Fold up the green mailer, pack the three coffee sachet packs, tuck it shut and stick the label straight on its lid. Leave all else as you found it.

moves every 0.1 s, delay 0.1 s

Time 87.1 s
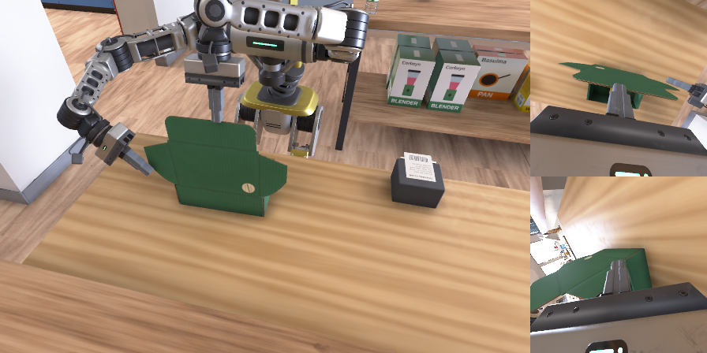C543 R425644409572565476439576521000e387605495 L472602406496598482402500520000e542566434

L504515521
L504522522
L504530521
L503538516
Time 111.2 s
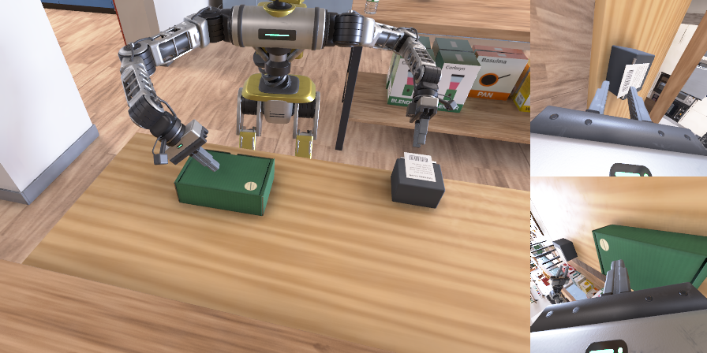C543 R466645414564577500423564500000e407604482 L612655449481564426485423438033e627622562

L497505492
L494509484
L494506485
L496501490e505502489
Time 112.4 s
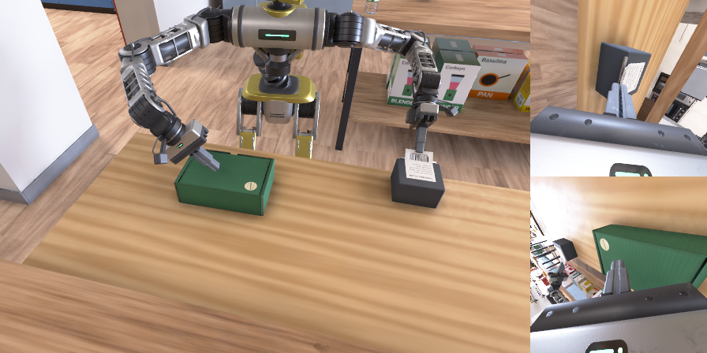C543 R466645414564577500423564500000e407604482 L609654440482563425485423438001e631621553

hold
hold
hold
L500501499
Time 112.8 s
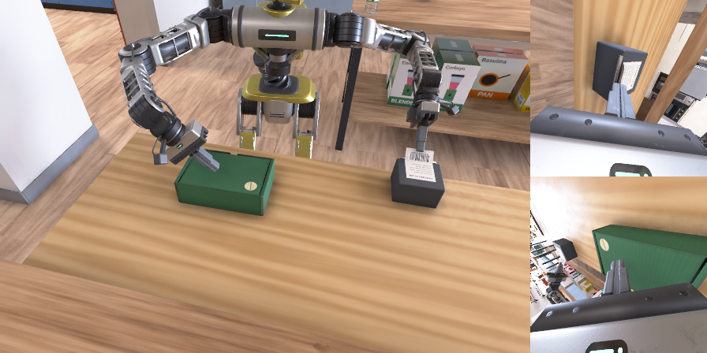C543 R466645414564577500423564500000e407604482 L609654440482564425485423438000e631621552

L500494498
L499486496
L498475493e504498490
L498469492e505497489
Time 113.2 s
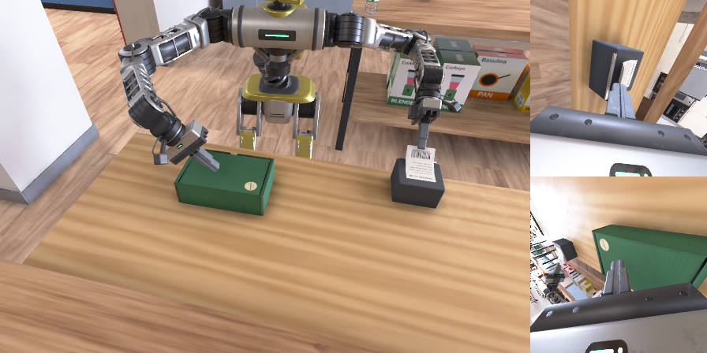C543 R466645414564577500423564500000e407604482 L609648438482564426485423438000e633620550

L498465493e505496486
L499466494
L499476496
L500489498
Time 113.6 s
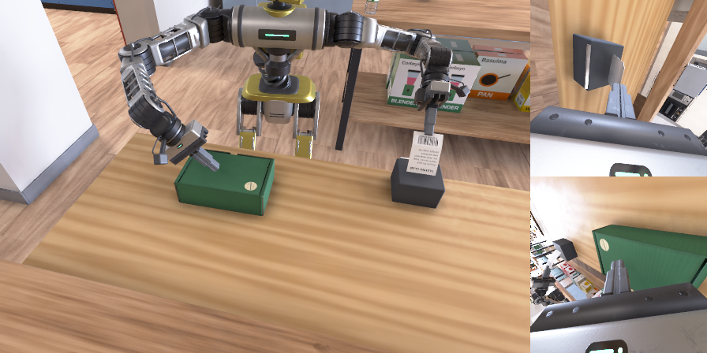C543 R466645414564577500423564500000e407604482 L608634436482564426485423438000e635618544

L500496500
hold
L500500500
hold
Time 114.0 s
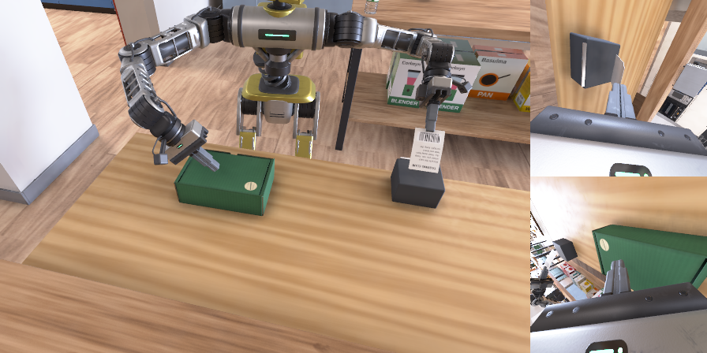C543 R466645414564577500423564500000e407604482 L608633436482564426485423438000e635618544

hold
hold
R492500503 L480499493
R483501505500500501500 L460499485
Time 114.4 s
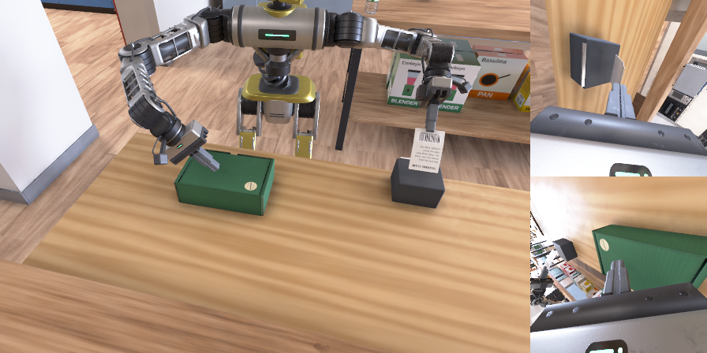C543 R464645415564577500423564500000e407604483 L602633434482564426485423438000e636616542

R479502506 L451498483e509480462
R480502506500500501500 L451498483e507478457
R481501506 L452498485500499500500
R480501506500500501500 L451498486
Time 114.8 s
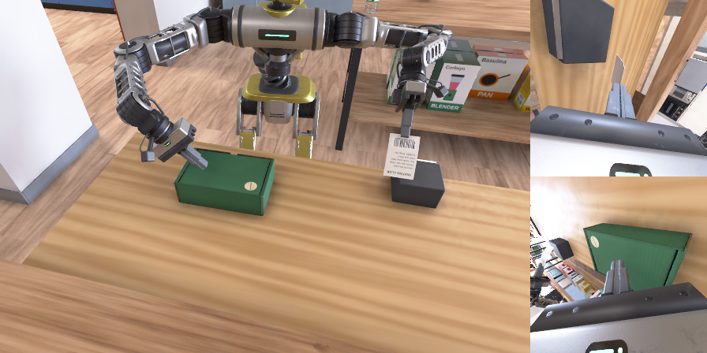C543 R455646417563578499422563500000e402604487 L581632427483564426485424437000e639605524

R480502507500500502500 L451499488
R482502506 L451500490
R489501503 L450499492e482467447
R496500501 L450499493e473468446
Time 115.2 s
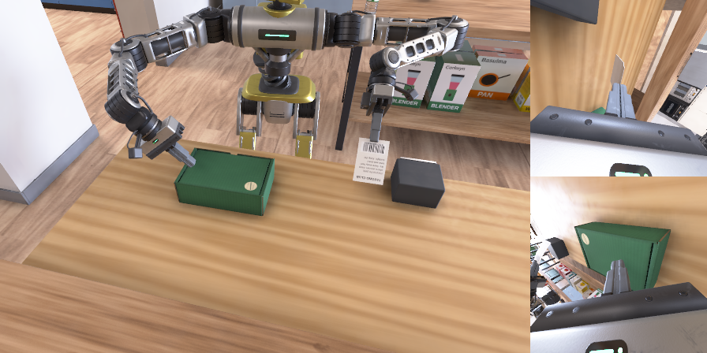C543 R449646420562579499421562500000e399604490 L561632423482565426485424437000e633591500

L450499495e467472448
L449500497e463476451
L449500497
L449500497
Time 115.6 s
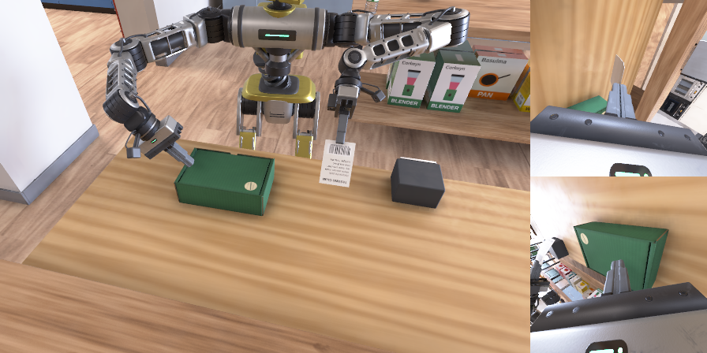C543 R449646420562579499421562500000e399604490 L539632421483564425485424437000e617580478

L449500497500500500500
L449500498e450490467
L449500500e449491473
L449500502e449494478
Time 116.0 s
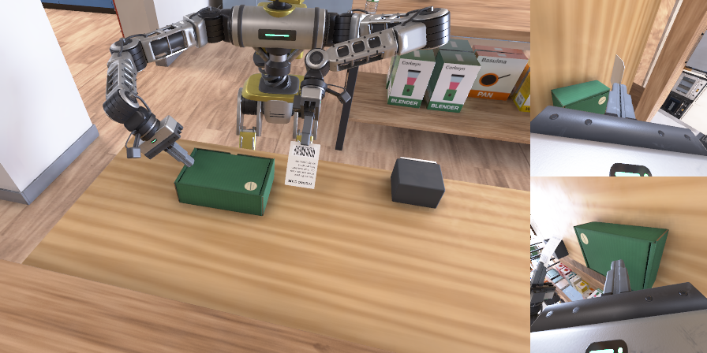C543 R449646420561579499421561500000e399604490 L517632421483564425485424437000e595576464

L450501504e449498482
L450500506e449499486
L450501508500499500500e448501489
L451501509e450503493
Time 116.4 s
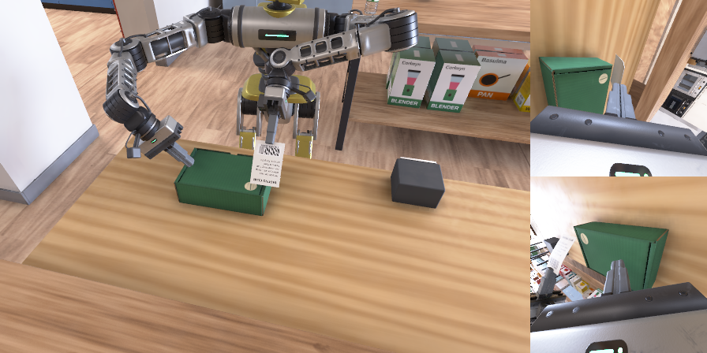C543 R449646420561579499421561500000e399604490 L494632423484565425486424437000e572575457

L452502510e451502498
L454501510
L462501508
L473501506
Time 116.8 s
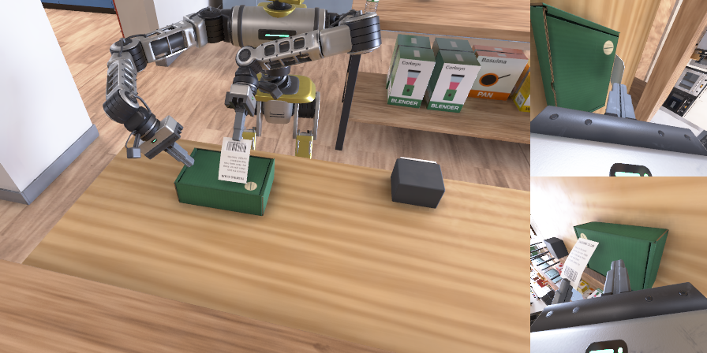C543 R449646420562579499421562500000e399604490 L474633428484565425486424437000e552577458

L485500503
L493500501
hold
L500500500
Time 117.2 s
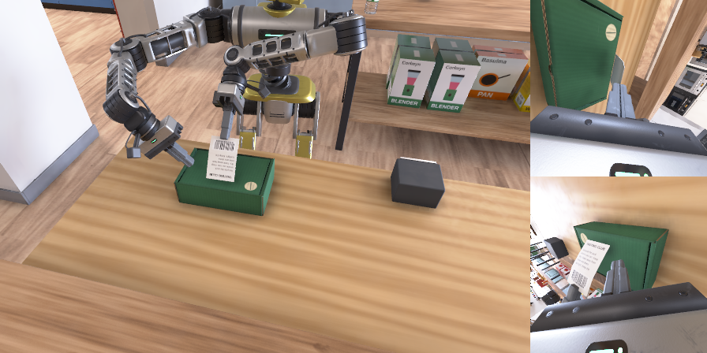C543 R449646420562579499421562500000e399604490 L471633428484565425486424437000e548577458

hold
hold
L500506500
L500513501
L500514504
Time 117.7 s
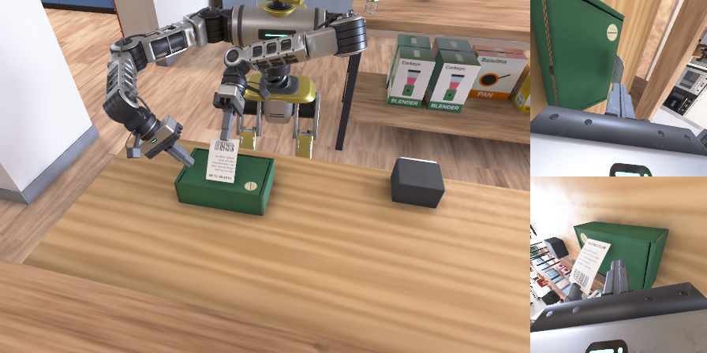C543 R449646420562579499421562500000e399604490 L471637429484564425486424437000e547579458

L501512507
L502513509
R503501501 L502515511
R515504504 L502517511
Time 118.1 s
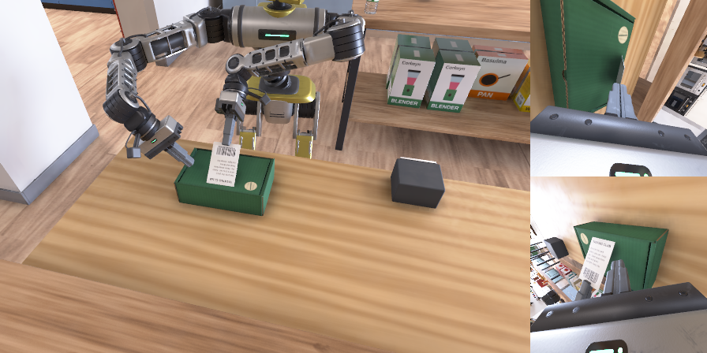C543 R450646420562579499421562500000e399604490 L471643433484564425486424437000e546581457

R528507508 L502518510
R534508509 L502518507
R535509509 L501517505
R535511507e506501494 L501515503
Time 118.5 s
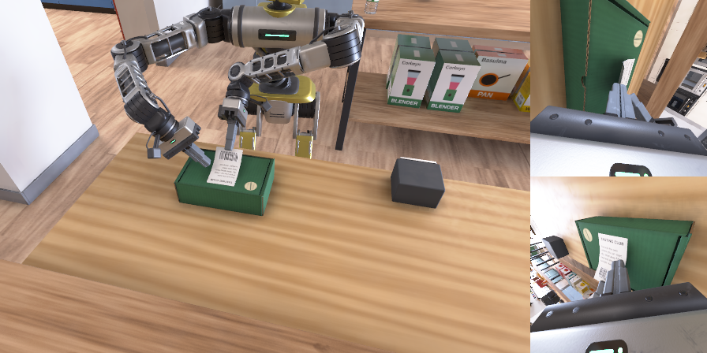C543 R465650424561579499421561500000e400606490 L472650436484564425486424437000e544586457

R531514504 L500511501
R519516501 L500506500
R506517501
R500510501500501500500
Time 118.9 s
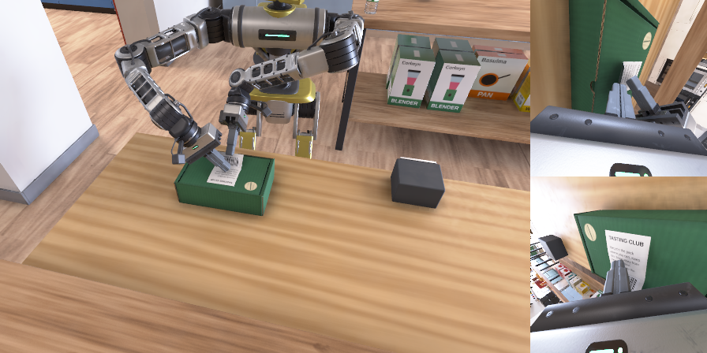C543 R472656424562579499421562500000e402608487 L472653436484564425486424437000e544587457

hold
hold
L500500500500500500518
hold
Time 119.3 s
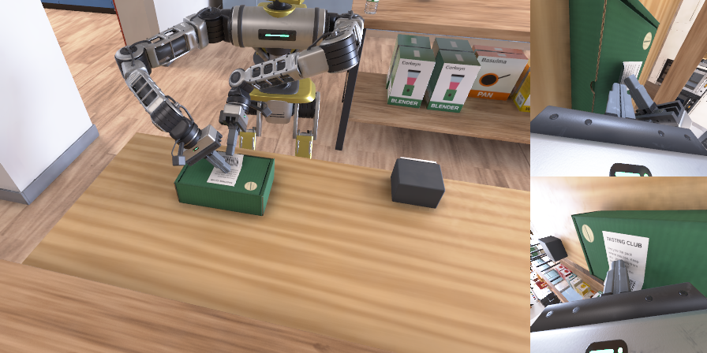C543 R472656424562579498421562501000e402608488 L472653436484564425486423437010e544588457

hold
R499504500
L500499501
L501495505
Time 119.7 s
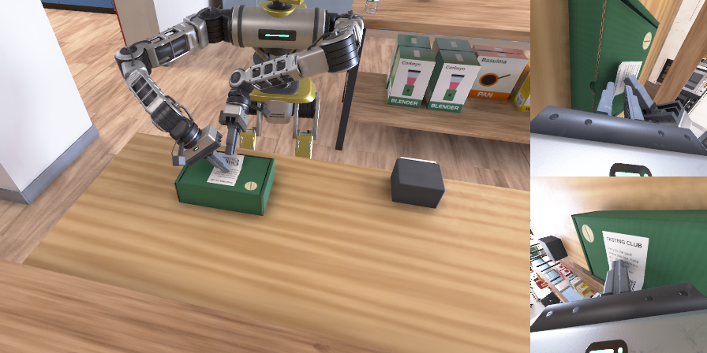C543 R472656424562579499421562501000e402608487 L472653436484564425486424437018e544588457

L502491510
L503487516
R500503500 L507484516500501500509
R499496500 L520489502503503497500
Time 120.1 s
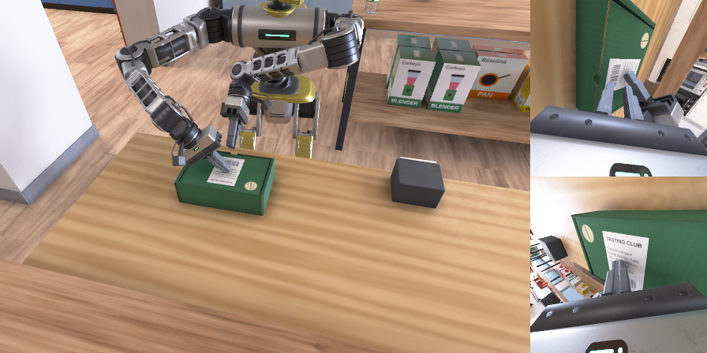C543 R472656424562579499421562501000e402608487 L474647442483564425486423437022e545584457

R499489498 L533496485507505494514
R497490484 L539498476508506493500
R494497472 L539498474509507493509
R495507479 L537496472509507493500
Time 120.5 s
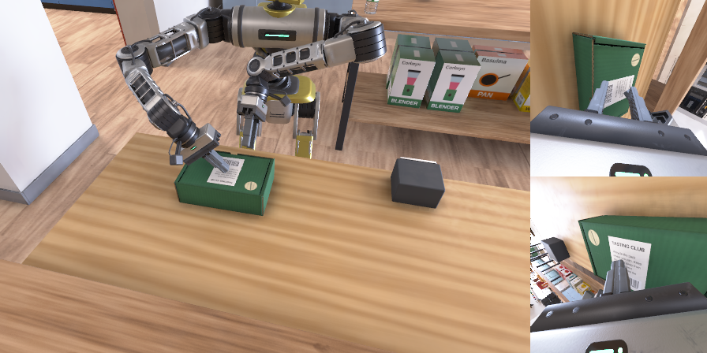C543 R470653418561579499421561501000e406607484 L490645433484574435473433431045e565580456

R499513493 L537494472508507493509e542490507
R500510500500500500500 L536493472508507492500
R500502501 L536493471508507492509
R501493505 L536494470509507493500
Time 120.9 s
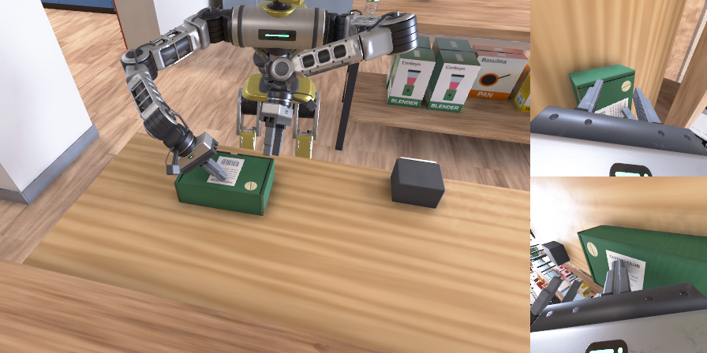C543 R470656416562579499421562501000e407609483 L506643421486583446458446427063e582577459

R502482509 L536494471509507493507
R503478515 L533493474507507493500
R504482521 L528493477506506494500
R504486523 L517496486504503496500
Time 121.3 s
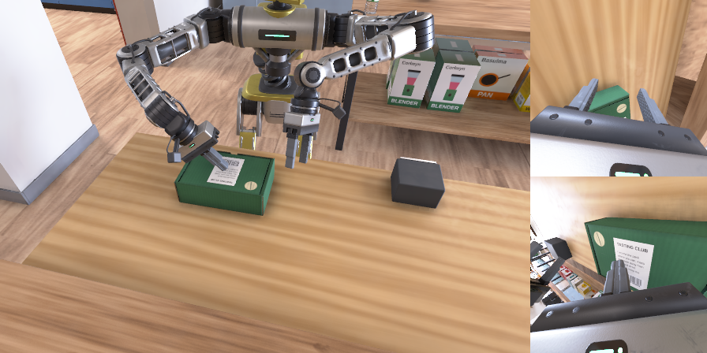C543 R472648424561579499421561501000e403605486 L521639408490590458446460426070e590577461

R505487523e487490512
R505496525
R505507525
R503518516
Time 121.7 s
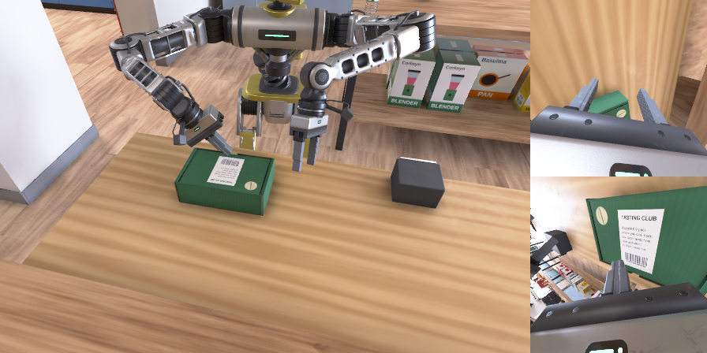C543 R474647433561579499421561501000e397603492 L521640408491591459445461426070e591577461

R501523506
R501523502
R500519500
R500512500
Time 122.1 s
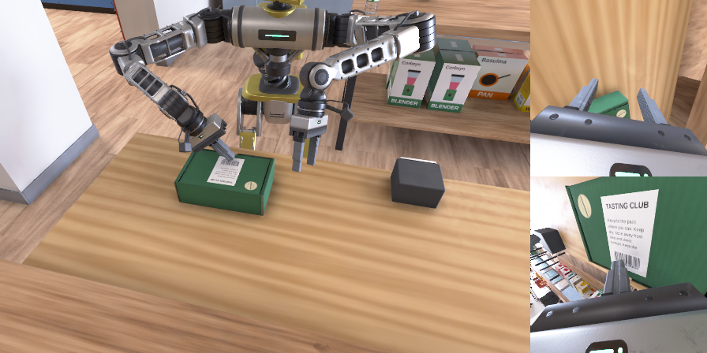C543 R474656435562579499421562501000e397608493 L521640408491591459445461426070e590577461

R500506500
hold
hold
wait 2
L500501498
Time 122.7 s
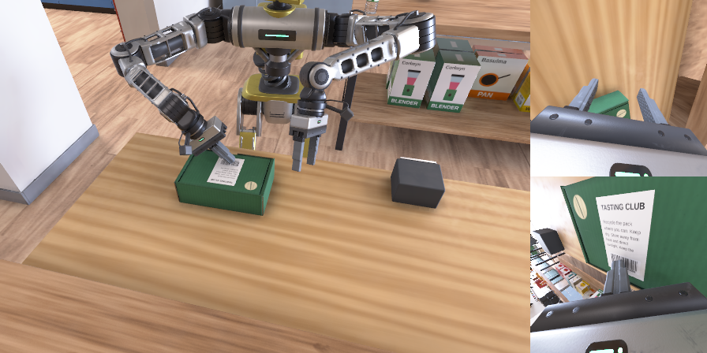C543 R474657435562579499421562501000e397608493 L521640408491591459445461426070e590577461

hold
hold
hold
R494484502
R487466504501500501510
